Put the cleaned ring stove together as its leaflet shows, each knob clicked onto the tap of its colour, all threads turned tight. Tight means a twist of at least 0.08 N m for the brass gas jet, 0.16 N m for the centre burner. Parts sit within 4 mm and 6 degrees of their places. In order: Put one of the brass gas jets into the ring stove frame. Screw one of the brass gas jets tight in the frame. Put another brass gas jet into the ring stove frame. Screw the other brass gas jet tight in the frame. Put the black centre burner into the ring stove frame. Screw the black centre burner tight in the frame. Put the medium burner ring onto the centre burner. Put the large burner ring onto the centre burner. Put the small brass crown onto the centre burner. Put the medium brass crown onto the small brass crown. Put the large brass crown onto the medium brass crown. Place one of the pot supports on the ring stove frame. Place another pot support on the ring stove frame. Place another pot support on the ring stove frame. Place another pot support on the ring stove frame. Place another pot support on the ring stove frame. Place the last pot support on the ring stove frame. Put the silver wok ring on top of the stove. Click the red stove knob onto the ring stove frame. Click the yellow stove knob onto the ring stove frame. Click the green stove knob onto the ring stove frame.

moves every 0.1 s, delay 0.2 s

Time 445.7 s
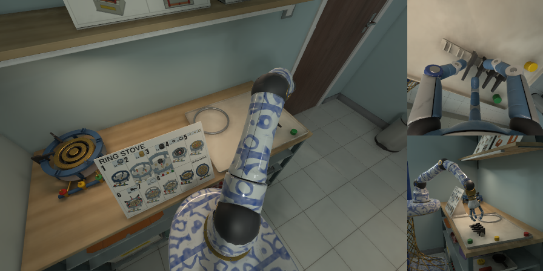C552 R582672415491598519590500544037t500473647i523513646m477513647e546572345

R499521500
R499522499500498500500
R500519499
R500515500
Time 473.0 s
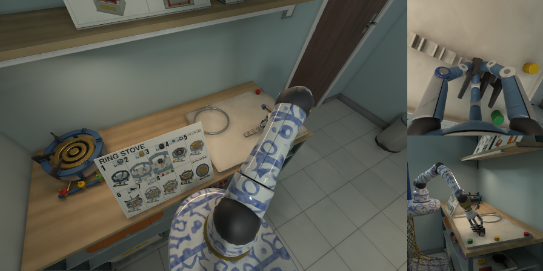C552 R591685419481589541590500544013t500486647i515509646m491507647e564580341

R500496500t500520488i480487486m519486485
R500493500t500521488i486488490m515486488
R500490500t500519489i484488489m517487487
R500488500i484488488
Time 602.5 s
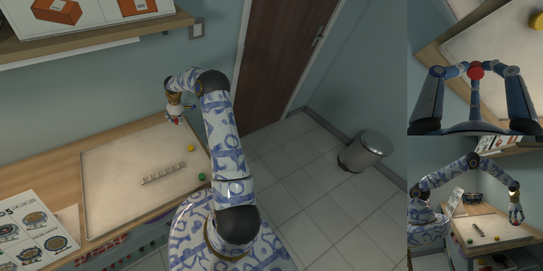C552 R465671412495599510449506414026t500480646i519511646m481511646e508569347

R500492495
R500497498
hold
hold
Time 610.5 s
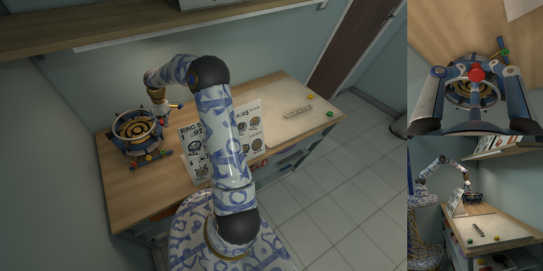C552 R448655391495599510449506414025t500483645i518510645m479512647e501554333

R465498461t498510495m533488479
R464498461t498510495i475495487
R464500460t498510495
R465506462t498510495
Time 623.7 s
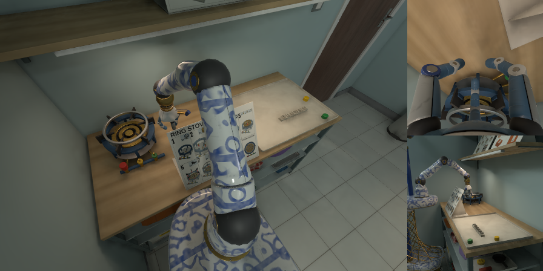C552 R460667395498600506448504415045t500469647i527515646m473515647e508560341

B500449500
B500446500
B500442500
B500440500
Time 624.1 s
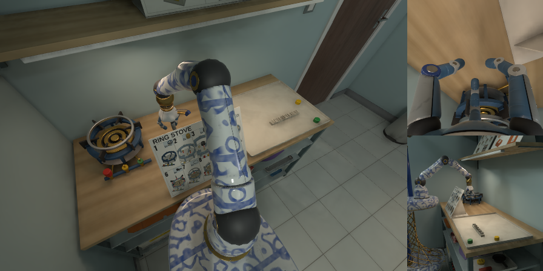C552 R460667395498600506448504415045t500469647i527515646m473515647e508560341

B500437500
B500436500
B500435500
B500434499
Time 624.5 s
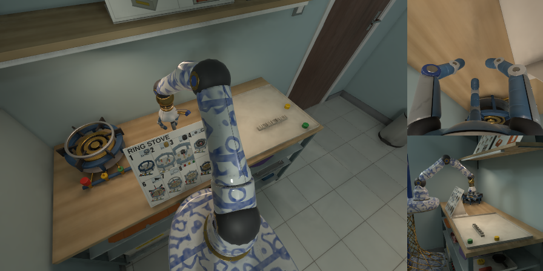C552 R460667395498600506448504415045t500469647i527515646m473515647e509560341

B500433500
B500433500
B500435500
B500437500
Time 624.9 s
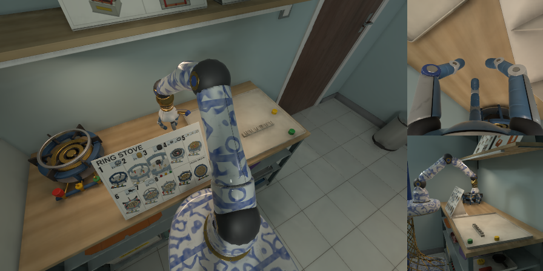C552 R460667395498600506448504415045t500469647i527515646m473515647e509560341

B500439500
B500441500
B500443500
B500447500
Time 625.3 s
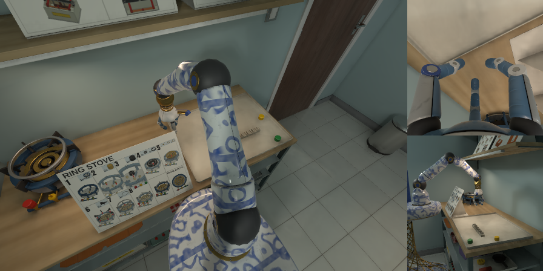C552 R460667395498600506448504415045t500469647i527515646m473515647e508560341

B500451500
B500456500
B500460500
B500465499
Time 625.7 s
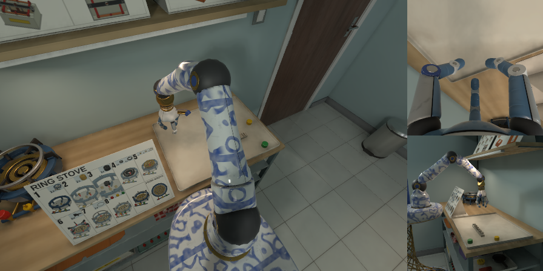C552 R460667395498600506448504415045t500469647i527515646m473515647e507560340

B500470499
B500476500
B500481501
B500487500
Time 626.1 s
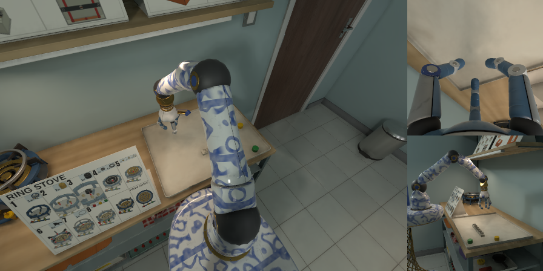C552 R460667395498600506448504415045t500469647i527515646m473515647e507560340

B500492500
hold
hold
hold
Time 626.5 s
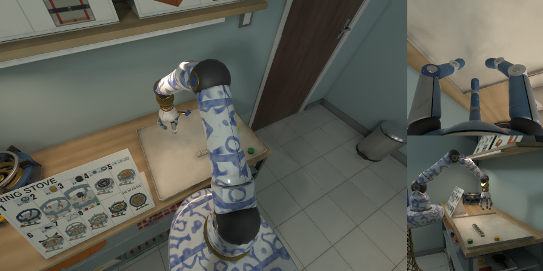C552 R460667395498600506448504415045t500469647i527515646m473515647e506560339

R512501503
R526503507
R538505510499500500500
R544506512
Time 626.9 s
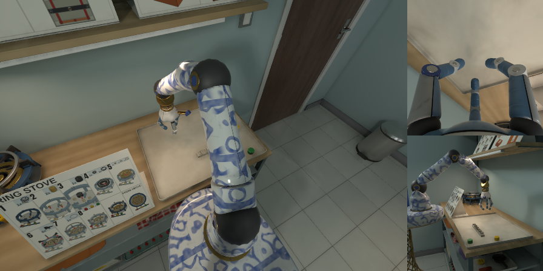C552 R463667396498600506448504415045t500469647i527515646m473515647e509560340

R549506513
R554506514499500499500
R555507515
R555508515498500500500
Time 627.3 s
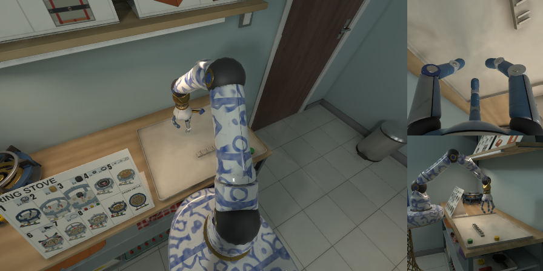C552 R482670401498600505448503415045t500469647i527515646m473515647e519560342

R555507515
R555507515499500499500
R555507515
R555507515499500499500
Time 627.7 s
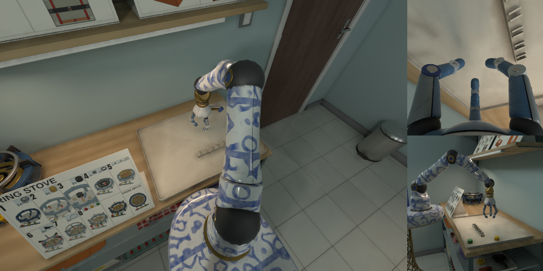C552 R505673408498600503448501415045t500469647i527515646m473515647e531564344

R555507515
R554508515
R550508514499500499500
R547509513
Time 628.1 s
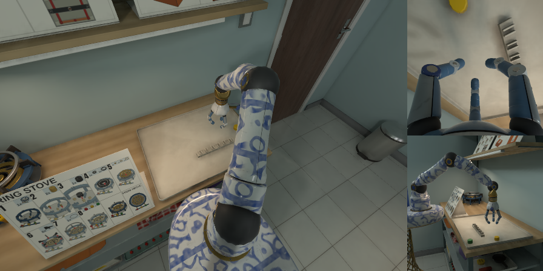C552 R528676414499600501448501415045t500469647i527515646m473515647e542570346

R539510511
R531511508
R518511505
R508512502500499500500
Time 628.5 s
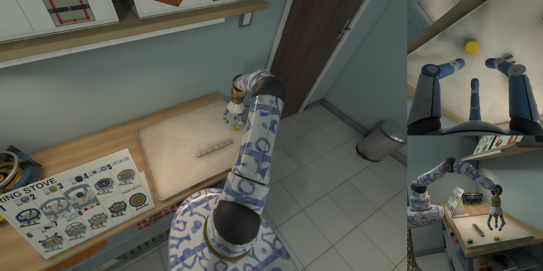C552 R546680419500600500448500414045t500469647i527515646m473515647e549579348

R502508501
hold
hold
hold
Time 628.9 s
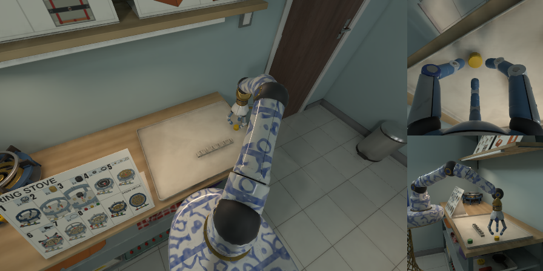C552 R550684420500600500449500414045t500469647i527515646m473515647e550582349

R501506500
R502512500
R502516500
R502517500
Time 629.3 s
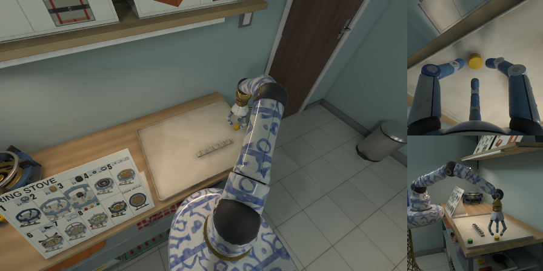C552 R550686420500600500449500414045t500469647i527515646m473515647e550583349

R501515500
R500511500
R500505500
hold
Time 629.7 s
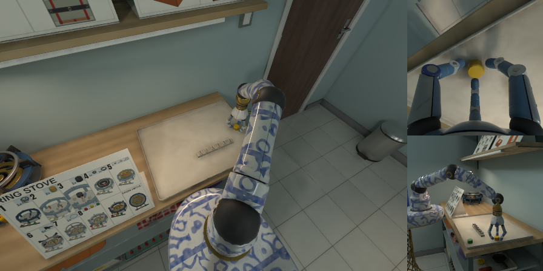C552 R551692420500600500449500414045t500469647i527515646m473515647e551587351

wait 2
Rt500505500i496498500m505498500
hold
Rt500505500i496498500m505497500
Rt500505500i496498500m505497500
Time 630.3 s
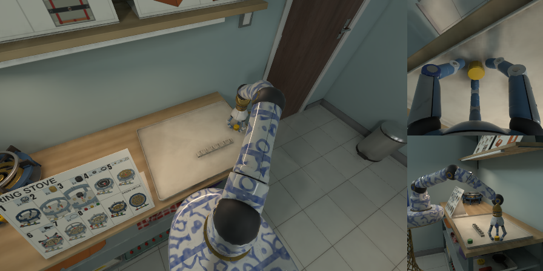C552 R551692420500600500449500414042t500472647i525514646m475514647e551587351

Rt500505500i496498500m505497500
Rt500505500i496498500m505497500
Rt500505500i499500500m501499500
Rt500504498i494496497m507496497
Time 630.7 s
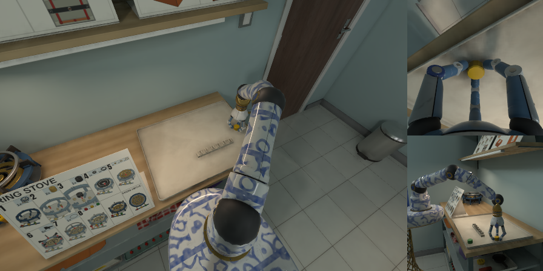C552 R551692420500600500449500414030t500478647i521512647m480512647e551587351

Rt500512494i484490492m517490491
Rt500519490i475485485m526485484
Rt500520489i474485484m527485482
Rm526485483
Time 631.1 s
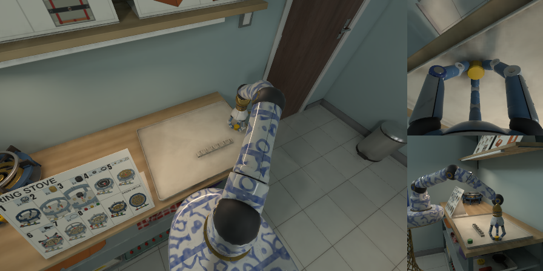C552 R551692420500600500449500414027t500480646i520511646m482511646e551587351

Ri475487485
hold
Rt500519491i474487485
R495498499
R487495497
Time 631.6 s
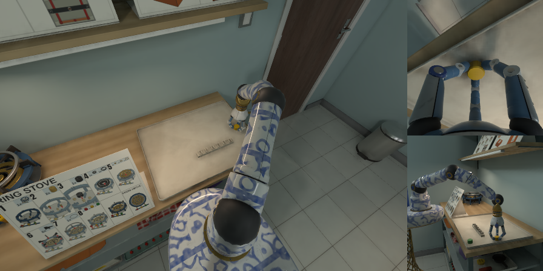C552 R551692420500600500449500414026t500480645i519511646m482511646e551587351

R478492494
R470489492
R463486491
R456484489
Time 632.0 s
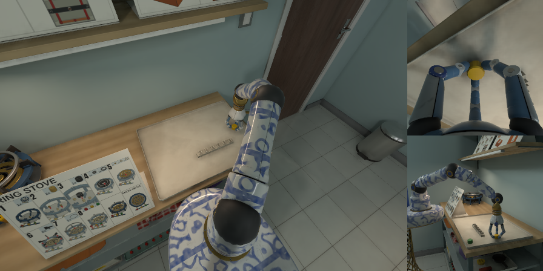C552 R544690418500600500449500414026t500480646i519511646m482511646e547582350

R452483488
R450482488
R449481488
R449481488
